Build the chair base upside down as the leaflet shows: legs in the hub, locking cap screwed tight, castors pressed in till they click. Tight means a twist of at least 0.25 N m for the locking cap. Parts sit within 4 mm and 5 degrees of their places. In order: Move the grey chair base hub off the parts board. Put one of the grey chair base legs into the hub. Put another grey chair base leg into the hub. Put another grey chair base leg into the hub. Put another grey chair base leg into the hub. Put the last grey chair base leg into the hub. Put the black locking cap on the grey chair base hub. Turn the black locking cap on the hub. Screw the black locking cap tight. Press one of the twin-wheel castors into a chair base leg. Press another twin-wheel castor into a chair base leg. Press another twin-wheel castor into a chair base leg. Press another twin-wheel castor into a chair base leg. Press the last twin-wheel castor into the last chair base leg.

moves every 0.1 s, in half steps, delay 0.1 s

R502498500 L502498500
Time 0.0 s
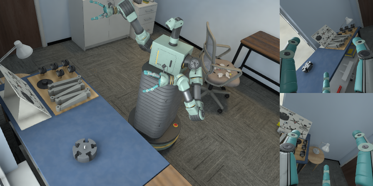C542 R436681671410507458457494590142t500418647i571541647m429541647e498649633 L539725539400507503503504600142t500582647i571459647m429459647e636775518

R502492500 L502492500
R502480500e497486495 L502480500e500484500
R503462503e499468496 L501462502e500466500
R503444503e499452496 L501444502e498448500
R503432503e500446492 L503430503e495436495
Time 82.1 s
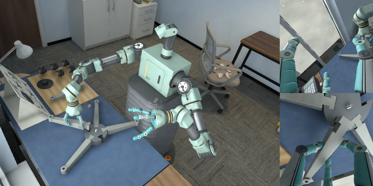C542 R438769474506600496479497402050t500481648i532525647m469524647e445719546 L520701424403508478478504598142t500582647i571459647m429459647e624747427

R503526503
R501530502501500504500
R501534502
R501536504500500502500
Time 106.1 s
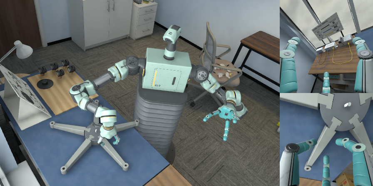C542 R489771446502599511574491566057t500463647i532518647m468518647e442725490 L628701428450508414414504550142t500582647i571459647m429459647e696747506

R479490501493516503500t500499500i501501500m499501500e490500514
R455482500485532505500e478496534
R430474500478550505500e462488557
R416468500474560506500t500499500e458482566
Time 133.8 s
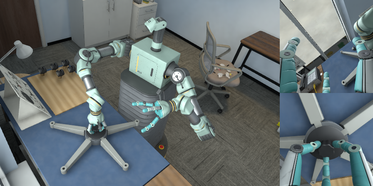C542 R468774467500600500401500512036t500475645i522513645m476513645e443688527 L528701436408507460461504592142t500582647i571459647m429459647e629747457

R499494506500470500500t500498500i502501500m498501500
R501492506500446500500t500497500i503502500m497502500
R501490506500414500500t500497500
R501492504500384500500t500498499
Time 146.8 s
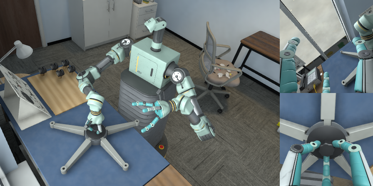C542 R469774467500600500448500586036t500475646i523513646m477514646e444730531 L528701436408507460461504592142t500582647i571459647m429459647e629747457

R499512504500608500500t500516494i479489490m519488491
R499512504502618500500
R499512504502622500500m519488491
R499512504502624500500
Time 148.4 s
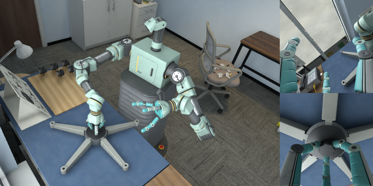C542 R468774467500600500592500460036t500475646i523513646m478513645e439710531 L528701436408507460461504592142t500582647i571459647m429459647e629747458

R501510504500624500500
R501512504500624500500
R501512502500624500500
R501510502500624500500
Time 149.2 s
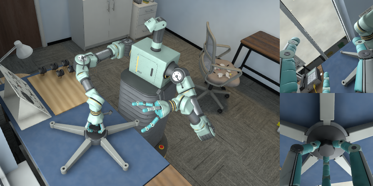C542 R468774467500600500485500401036t500474646i523512645m477512645e439700530 L528701436408507460461504592142t500582647i571459647m429459647e629747458

R501512502500624500500
R500512502500626500500
R500512502500626500500
R500512502502624500500
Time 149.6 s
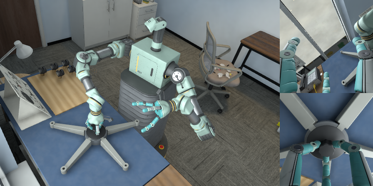C542 R468774467500600500428500431035t500474646i522513645m477512645e441695529 L528701436408507460461504592142t500582647i571459647m429459647e629747458

R500512502502624500500
R500512502502624500500
R499512504500624500500
R499512504500614500500
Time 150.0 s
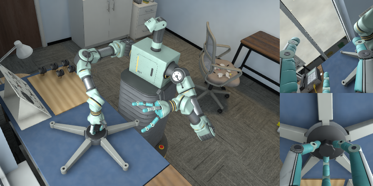C542 R468774467500600500401500489035t500475646i522513645m477512645e443689527 L528701436408507460461504592142t500582647i571459647m429459647e629747458

R499512504500582500500t500516493i481489491m520490491
hold
hold
hold
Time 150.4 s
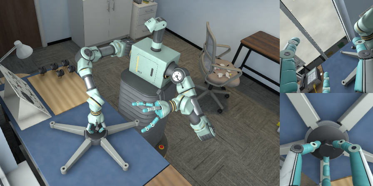C542 R469774467500600500405500531035t500475646i522513645m477513645e445685526 L528701436408507460461504592142t500582647i571459647m429459647e629747457

hold
hold
R499506504502496500500t500511496i487492495m513493495
R499500504502490500500t500503499i497498499m503498499
R499496504500476500500t500499500i501500500m499500500
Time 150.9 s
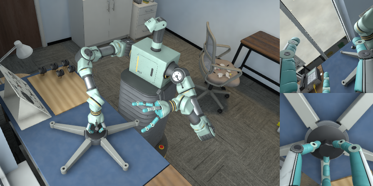C542 R469774467500600500405500532036t500475646i522513645m477513645e445685526 L528701436408507460461504592142t500582647i571459647m429459647e629747457

R499494504500458500500t500498500i502501500m498501500
R499494504500424500500t500497500i503501500m498502500
R501494504500392500500t500496500i504502500m497503500
R501496504500368500500t500495500i504502500m497504500
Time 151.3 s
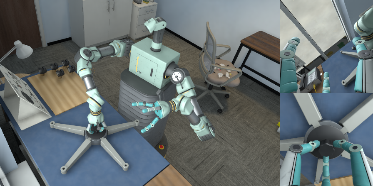C542 R468774467500600500401500514041t500472646i524514646m474513646e444686527 L528701435408508460461504592142t500582647i571459647m429459647e629747457

R499496504498356500500i503502501m498502501
R499498504499352498500i502501501
R500498502499352498500
R500498502500352500500i501500500
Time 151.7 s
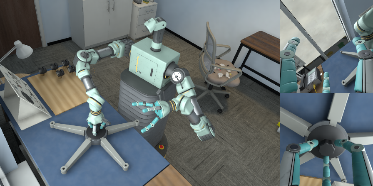C542 R468774467500600500417500445050t500467646i528517646m471517646e441692528 L528701436408508460461504592142t500582647i571459647m429459647e629747457

R500498502500350500500t500499501
R500498502500350500500m499500500
R500496502498350500500
R499498504498350500500
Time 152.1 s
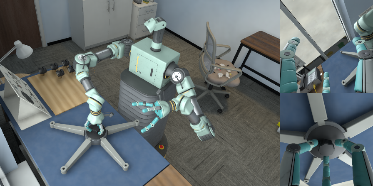C542 R468774467500600500481500402051t500466647i529517646m471516647e439699529 L528701436408508460461504592142t500582647i571459647m429459647e629747458

R499498504498350500500
R499498504500350500500
R501498502500350500500
R501498502500350500500
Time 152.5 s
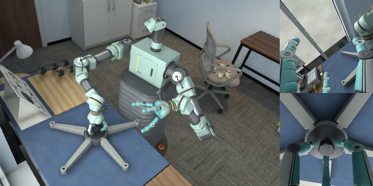C542 R468774467500600500558500418052t500466647i529517646m470516647e438706531 L528701436408508460461504592142t500582647i571459647m429459647e629747458

R500496502500350500500
R500498502500350500500
R500498502500350500500
R501498502500350500500
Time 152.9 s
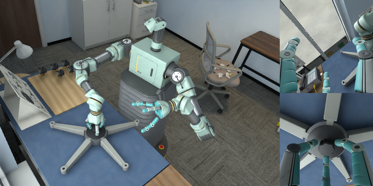C542 R468774467500600500599500484052t500466647i529517646m470516647e439712531 L528701436408508460461504592142t500582647i571459647m429459647e629747458

R501498504500350500500
R499496504499350498500
R499498504499350498500
R500498502499350498500
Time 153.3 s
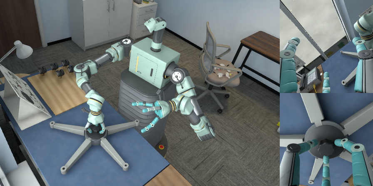C542 R468774467500600500580500560052t500466647i529517646m470516647e440718531 L528701436408508460461504592142t500582647i571459647m429459647e629747458

R500498502498350500500e517548498
R500498502500350500500
R499498504500350500500
R499498504500350500500
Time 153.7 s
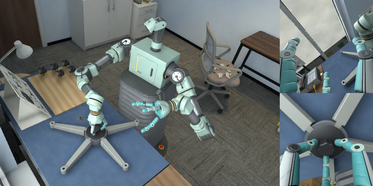C542 R468774467500600500513500599052t500466647i529517646m470516647e441724531 L528701436408508460461504592142t500582647i571459647m429459647e629747458

R501498504498358500500
R501496502498394500500
hold
hold
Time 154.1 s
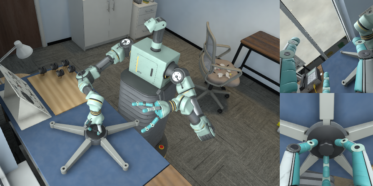C542 R468774467500600500442500581052t500466647i529517646m470516647e443729531 L528701436408508460461504592142t500582647i571459647m429459647e629747458

R500498502500490500500
hold
hold
hold
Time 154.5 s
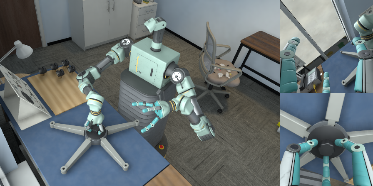C542 R468774467500600500432500574052t500466647i529517646m470516647e444730531 L528701436408508460461504592142t500582647i571459647m429459647e629747458

Rt500505500i497498500m504498500
R499496504500504500500t500513500i490494500m511494500
R499498504500510500500
R499498504500520500500t500506500i494497500m505498500
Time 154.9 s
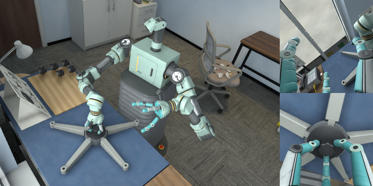C542 R468774467500600500433500574040t500473647i525514647m475514647e444730531 L528701436408508460461504592142t500582647i571459647m429459647e629747458

R499502504500528500500t500504498i495498498m505497498
R499508504500540500500t500511495i487493494m513491493
R499512504500550500500t500518492i479489489m521487489
R499512504500572500500t500519491i478488488m522486488
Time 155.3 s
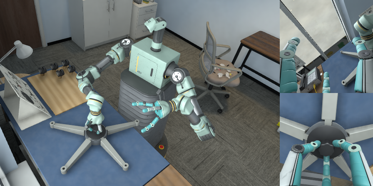C542 R468774467500600500445500583037t500475647i524513647m477514647e443729531 L528701436408508460461504592142t500582647i571459647m429459647e629747458

R499512504500594500500t500518492i478489489m521486489
R499510504500612500500
R499510504502620500500
R499510504502624500500m520485489
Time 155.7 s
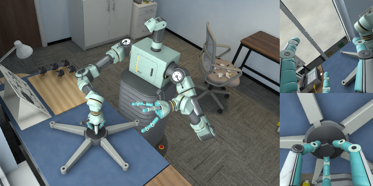C542 R468774467500600500490500600036t500475646i523513646m478514646e442726532 L528701436408507460461504592142t500582647i571459647m429459647e629747458

R499512504502626500500
R501512504502626500500
R501510504502626500500
R501510504502626500500
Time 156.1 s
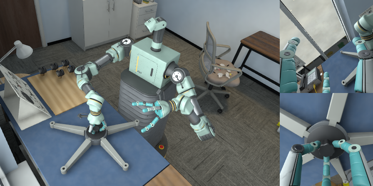C542 R468774467500600500553500585036t500475646i523513646m478514646e440721531 L528701436408507460461504592142t500582647i571459647m429459647e629747458

R501510504500626500500
R501510504500626500500
R501512504500626500500
R501512504502626500500
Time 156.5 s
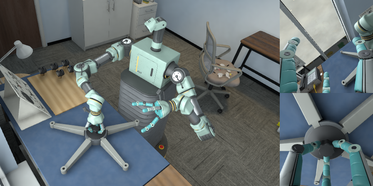C542 R468774467500600499594500534036t500475646i523513646m478514646e439716531 L528701436408507460461504592142t500582647i571459647m429459647e629747458

R501512504502626499500
R501512502502626499500
R501510502500626500500i479489490m519485490
R501512504500626500500
